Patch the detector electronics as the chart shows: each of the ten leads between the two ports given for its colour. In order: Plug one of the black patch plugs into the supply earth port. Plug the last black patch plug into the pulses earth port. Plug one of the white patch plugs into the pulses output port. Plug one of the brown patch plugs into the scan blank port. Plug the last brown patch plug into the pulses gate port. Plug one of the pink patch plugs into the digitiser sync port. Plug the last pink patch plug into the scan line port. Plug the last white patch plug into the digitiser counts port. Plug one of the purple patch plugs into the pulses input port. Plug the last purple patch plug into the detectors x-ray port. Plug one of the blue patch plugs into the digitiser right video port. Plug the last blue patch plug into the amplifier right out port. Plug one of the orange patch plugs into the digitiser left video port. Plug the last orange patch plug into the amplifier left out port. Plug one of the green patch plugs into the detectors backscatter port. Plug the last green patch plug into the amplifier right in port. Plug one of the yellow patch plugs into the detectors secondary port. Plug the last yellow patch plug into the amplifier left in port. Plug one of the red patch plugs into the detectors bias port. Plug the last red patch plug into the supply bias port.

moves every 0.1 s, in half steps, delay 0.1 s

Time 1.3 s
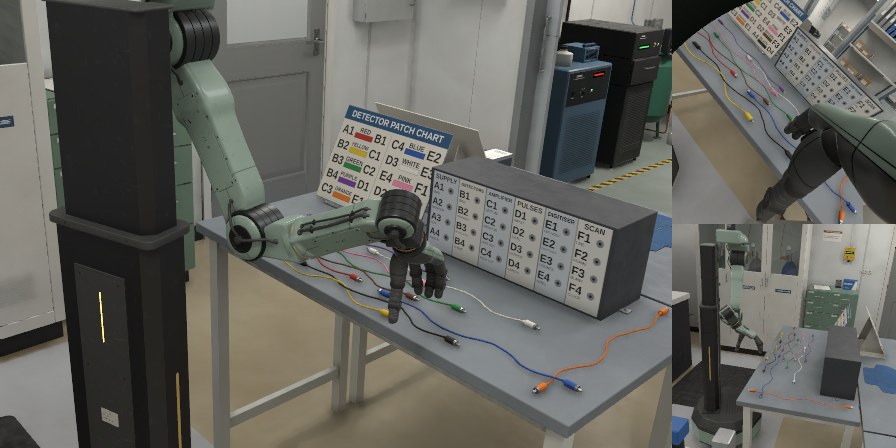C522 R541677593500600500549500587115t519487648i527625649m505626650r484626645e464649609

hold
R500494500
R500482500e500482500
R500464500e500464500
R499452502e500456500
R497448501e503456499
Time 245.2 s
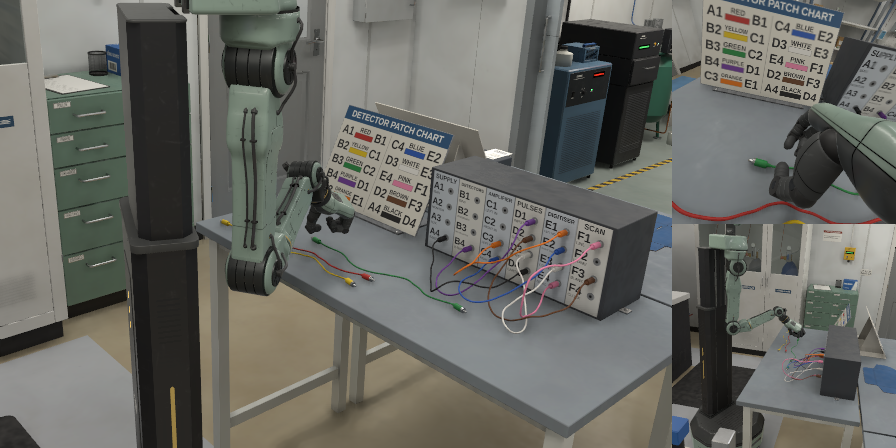C522 R497694724479592534586500552013t522533628i524579630m508553590r487548580e463668605

hold
R491508508
R480518520500502500500
R474526528500504500500
R471532531500504500500
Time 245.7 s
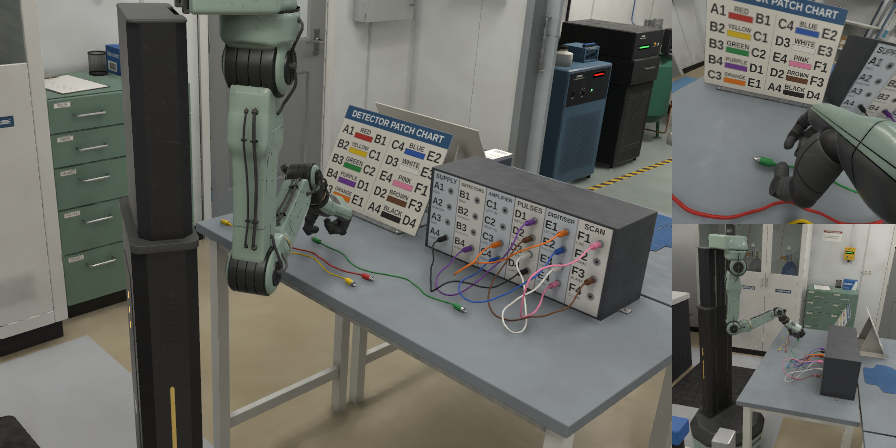C522 R495697726479591535586500552013t522533628i524579630m508553590r487548580e463668606

R479534524
R488536513
R494530505
R499520501
R501510499500502500500
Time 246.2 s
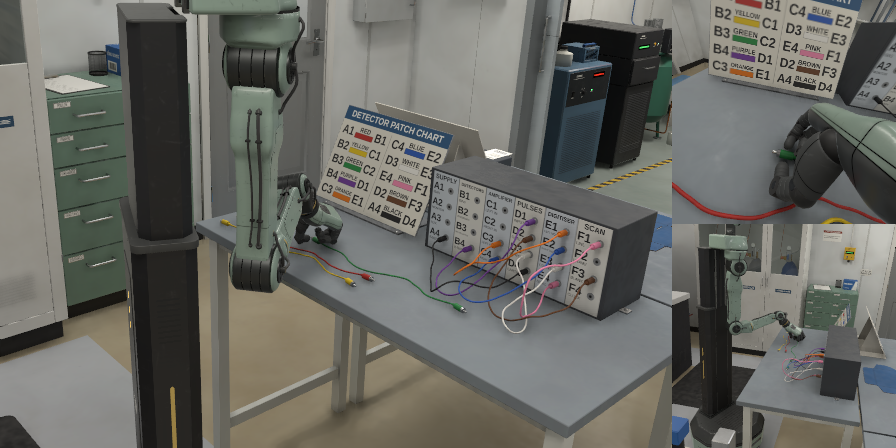C522 R490706731480591535586500550013t522533628i524579630m508553590r487548580e464668608

hold
hold
Rt500501500i500498500
Rt500505500i500495500
hold
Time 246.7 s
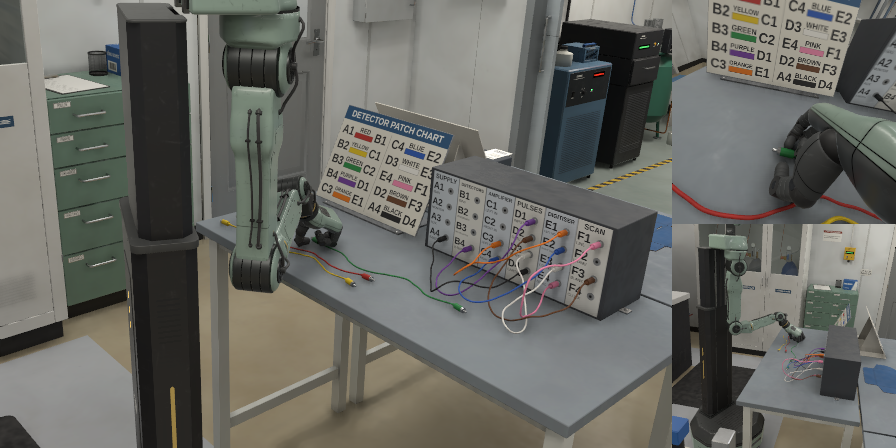C522 R490707731480591535587500549013t522534628i524579630m508553590r487548580e464668608

Ri500495500
Ri501495500
Rt500501500i501495500
Rt500501500i501495500
Rt500502500i500495500
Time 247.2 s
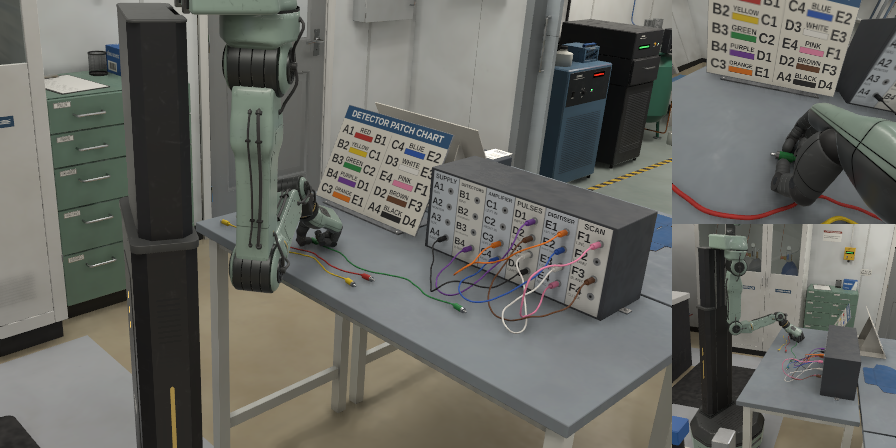C522 R490707731480591535587500549004t522539628i524571631m508553590r487548580e464668608

Rt500504500i500495500
Rt500501499i500499499
Rt501503498i501497497m500500498r500500498
Rt501506497i501494496m500499496r500500496
Rt501507497
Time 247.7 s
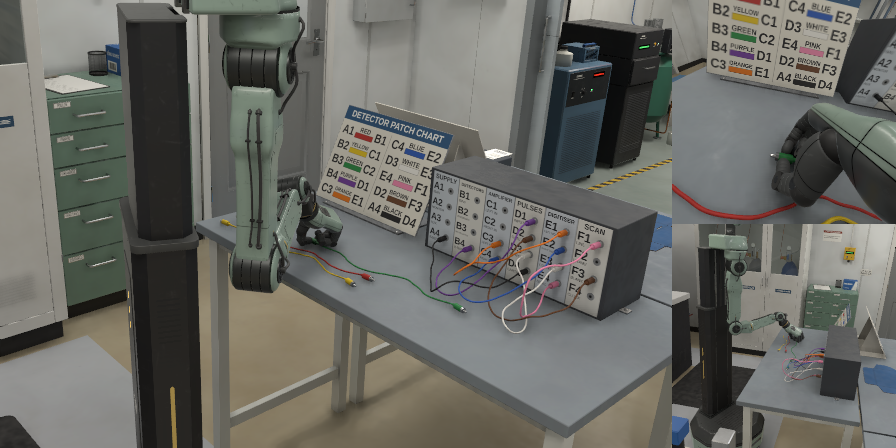C522 R490707731480591535587500549002t522540628i525568630m508553589r487548579e464668608

Rt500508497i501493497m500500496r500500496
Rm500500496r500500497
Ri501492497m500500496r500500497
Rt501508497m500500496r500501497
Rm500500496r500501497
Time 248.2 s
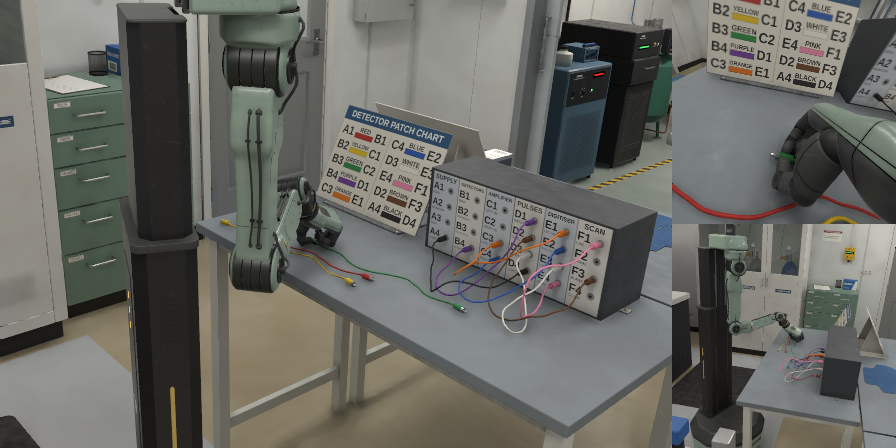C522 R490707731480591535587500549000t522541628i525567630m508552583r487548573e464668608

R499496501501500499500
R494480505505500493500m500500497r500501497
R488458511508500488500
R477430523511498482500m500501498r500501498
R468406534513498475500
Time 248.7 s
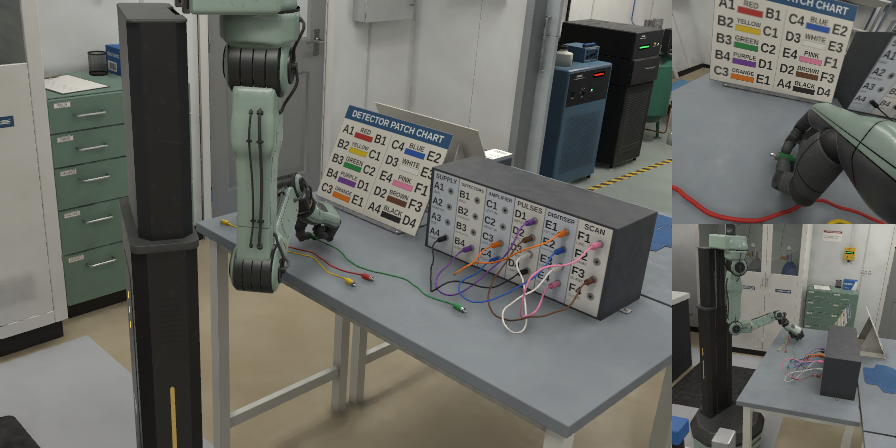C522 R489702732484591538587494549000t522541629i525567631m508552578r487550569e464668608

R464396538514500474500m500501498r500502499
R462392539516500475500
R464390540514498477500
R465390539514498477500
R468390536514500477500
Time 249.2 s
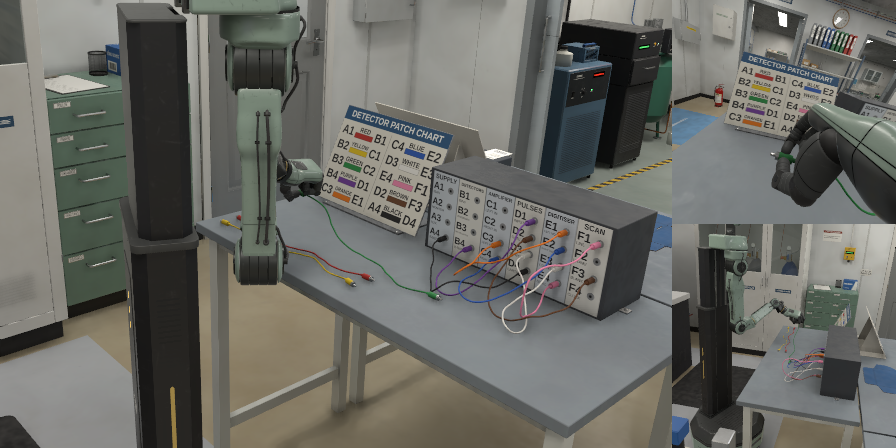C522 R481673743505586550582467547000t523541629i525567631m508554575r487552567e464668617

R471388534513502478500
R473388532513502478500
R477388531514500477500
R481386527514502477500
R487384525513504478500
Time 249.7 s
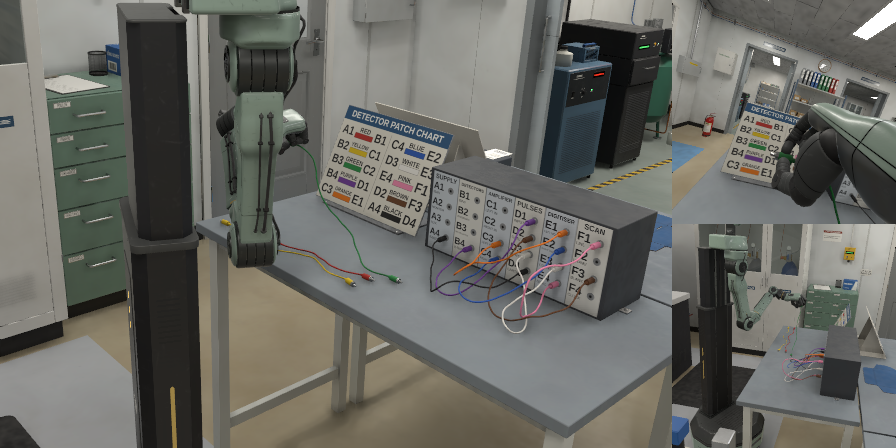C522 R474641752524576561572444541000t523541629i525567631m509554575r487552567e459665634

R493384519513506478500
R502384514513506478500
R515384508510510478500
R530388497510514481500
R549400483506518486500
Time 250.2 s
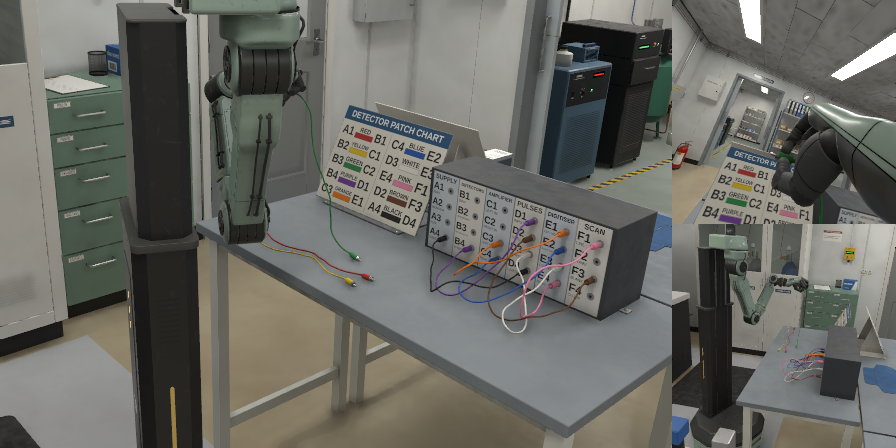C522 R474608757543562566560426530000t523541629i525567631m509554575r487552567e452659651

R570418470505524490500
R588444457502528496500
R598468448500530500500
R601492445500530506500
R602512444499530511500
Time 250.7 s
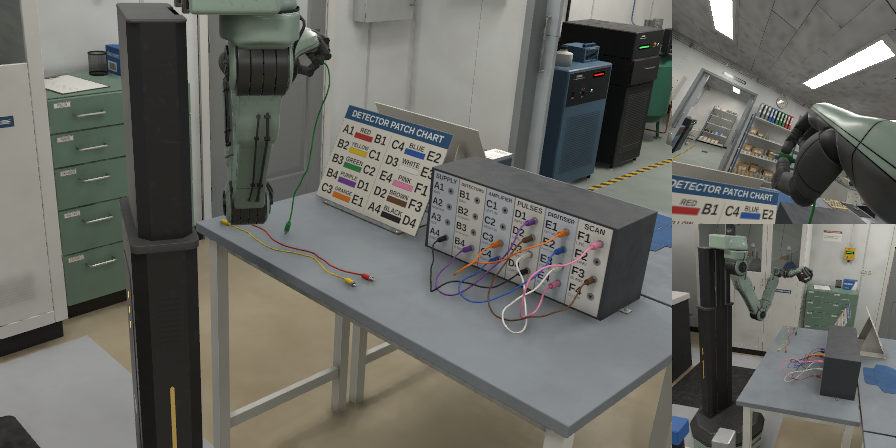C522 R495588748561556555560421514000t523541629i525567631m509554575r487552567e454653663

R601526442499530514500
R598534442498530515500
R594544443499530517500
R591552446500530518500
R589560447502530520500
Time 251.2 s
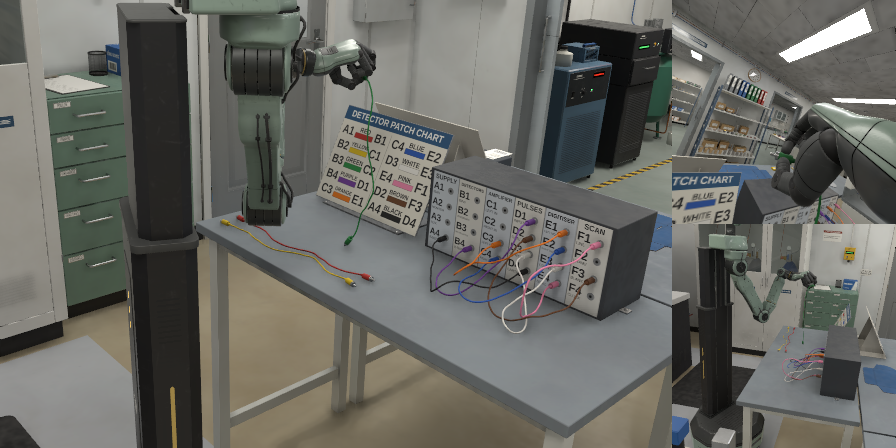C522 R523596731566566537572430496000t523541629i525567631m509554575r487552567e465654662

R588564448502530520500
R587568450503528521500
R584572450506528522500
R581576452506528522500
R578580452507528520500
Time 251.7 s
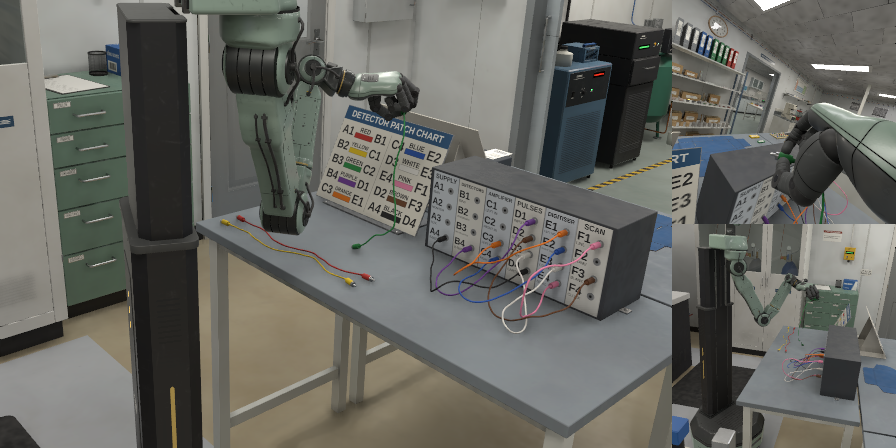C522 R547614716560577523580446473000t523541629i525567631m509554575r487552567e476656657

R575586455509528522500
R572588457510528523500
R569592460511528522500t499508496
R565596461513528521500
R560602465514528519500
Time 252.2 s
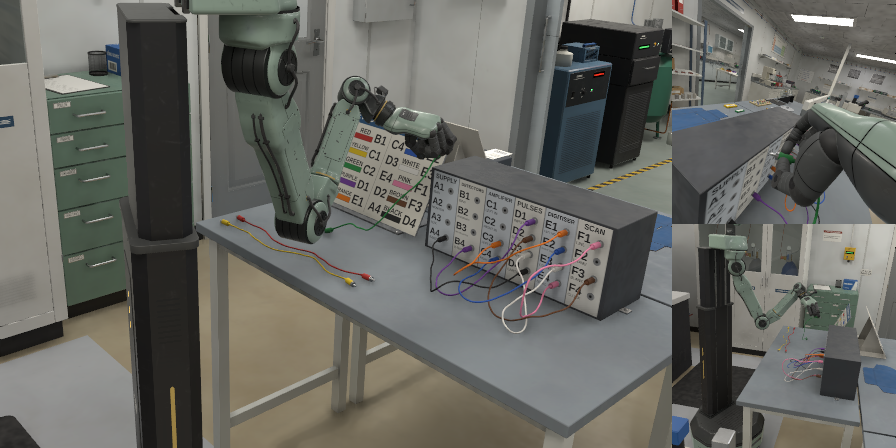C522 R568638704547587516579467448000t523541629i525567631m509554575r487552567e485658651

R553604469516528518500
R547610474517526519500
R539612481516524518500
R528610489516522515500
R514600498513518512500
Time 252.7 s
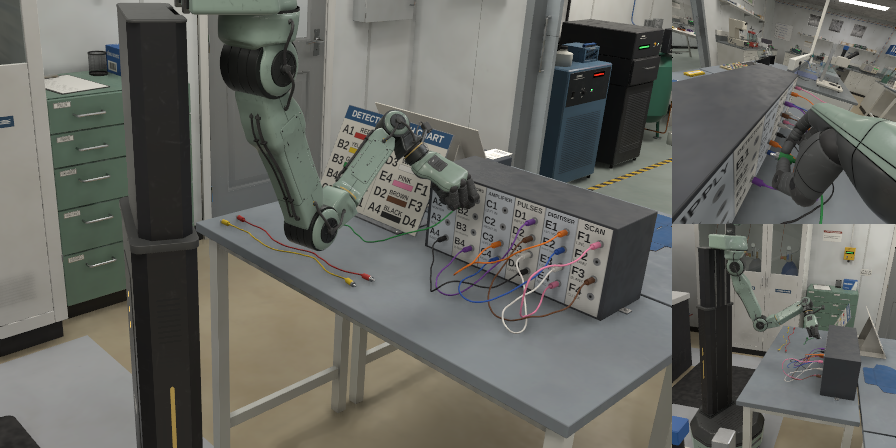C522 R582668696536592519566490426000t522541629i525567631m509554575r487552567e491659645

R507574505509512508500
R504546507505506503500
R501522507
R501506504
hold
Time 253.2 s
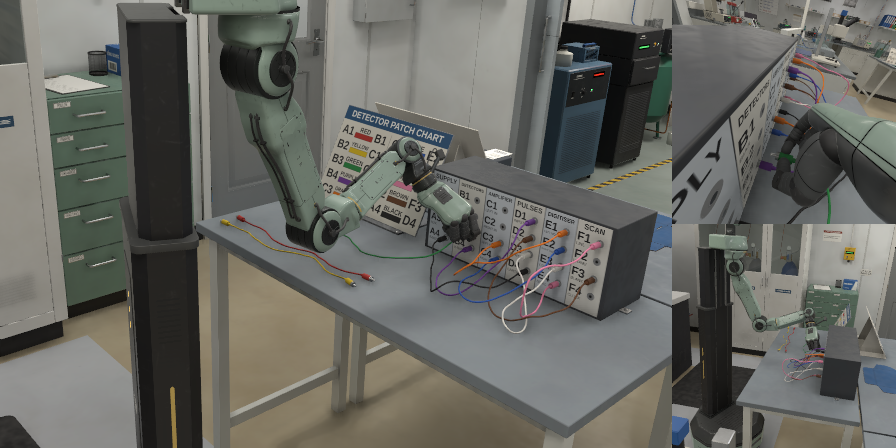C522 R584686697532592523559500419000t522541629i525567631m509554575r487552567e492659644

hold
hold
hold
hold
hold
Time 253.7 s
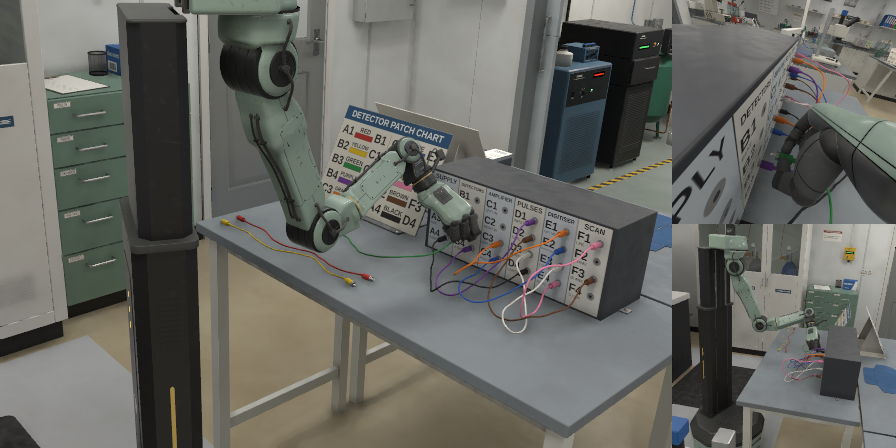C522 R584686697532592523559500419000t522541629i525567631m509554575r487552567e492659644

hold
hold
hold
hold
hold
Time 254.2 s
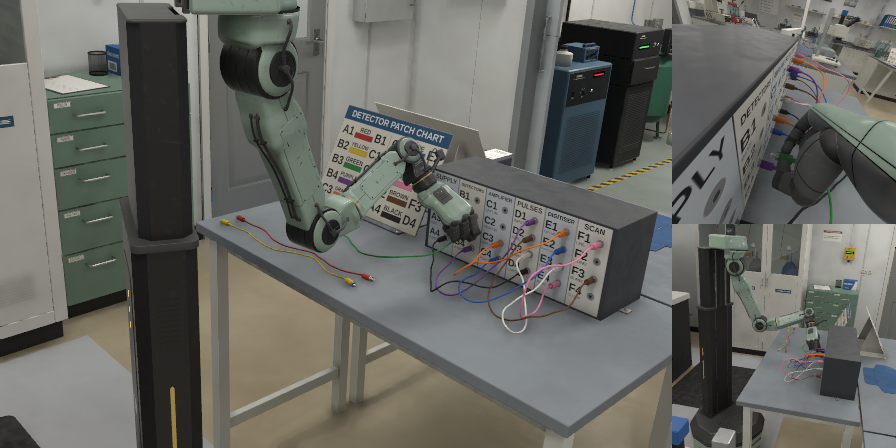C522 R584686697532592523559500419000t522541629i525567631m509554575r487552567e492659644

hold
hold
hold
hold
hold
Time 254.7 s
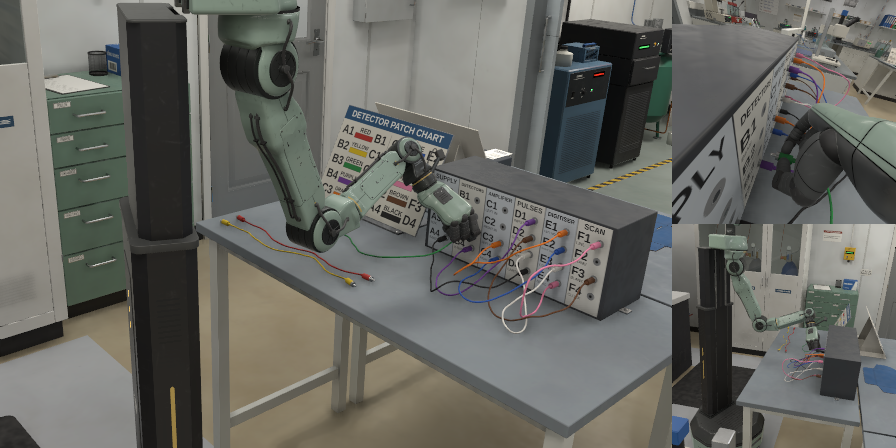C522 R584686697532592523559500419000t522541629i525567631m509554575r487552567e492659644

hold
hold
hold
hold
hold
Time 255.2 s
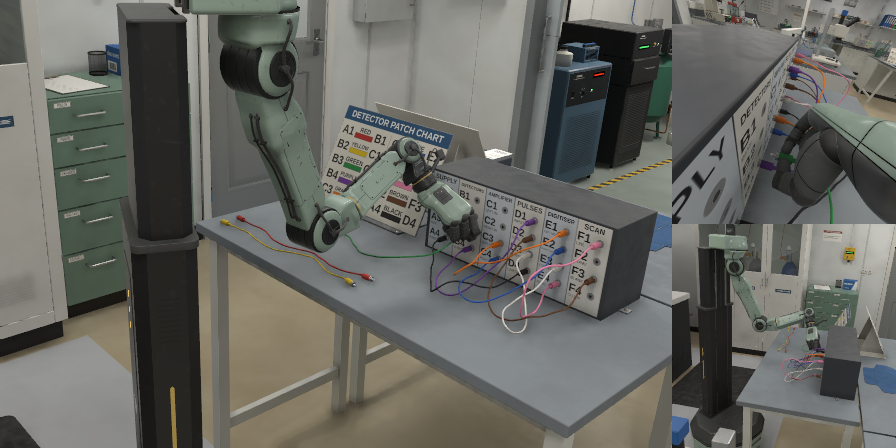C522 R584686698532592523559500419000t522541629i525567631m509554575r487552567e492659644

hold
hold
hold
hold
hold
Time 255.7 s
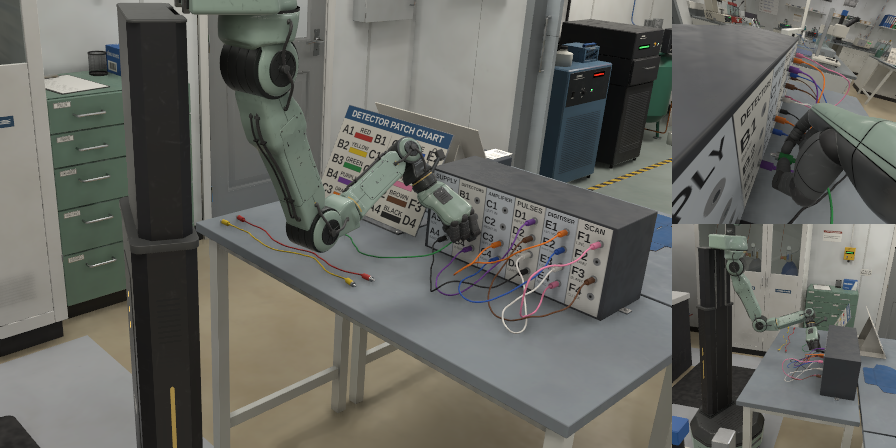C522 R584686698532592523559500419000t522541629i525567631m509554575r487552567e492659644

R505500503500500503500
R511500506t501512494i503488493m500500501r500499500
R509498508t501516492i503485491
R507500507
R508500509t501513494i500488493m500501500
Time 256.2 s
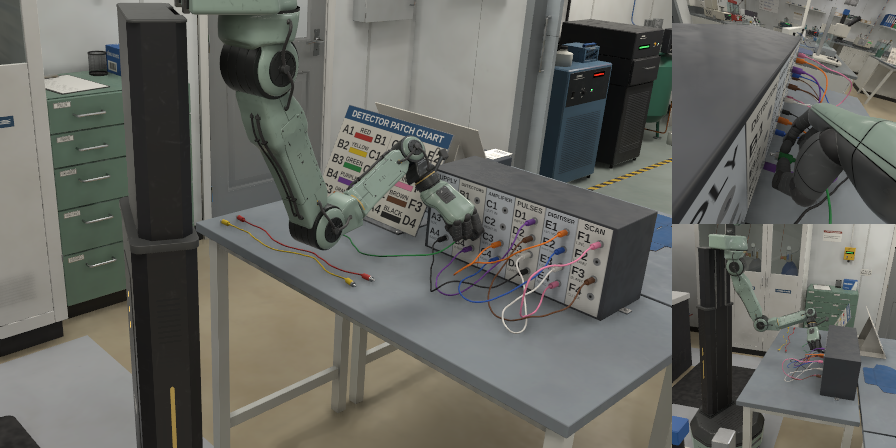C522 R586685699531592523559500419000t522541629i527567631m508554576r487551568e493658645

R509498508t501509496i500492495m500501499r500501499
R508500506t501508497i500492496
R504500504
R503500503
R504500504
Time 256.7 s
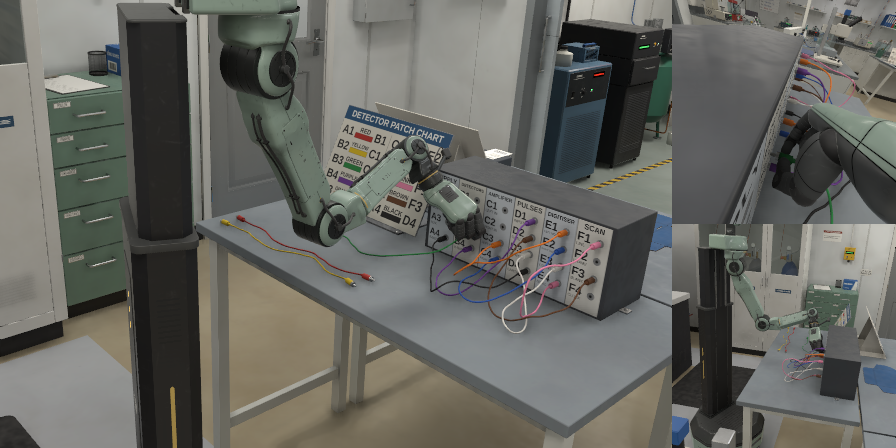C522 R588686700531592522559500419001t522541629i525567631m508555575r487552567e495657647

R504500504t501509496i502491495r500500501
R505500506t501511495i502489494
R505500506t502512494i503488493
R505498506t502514493i503486492
R507498507t503515493i503485491
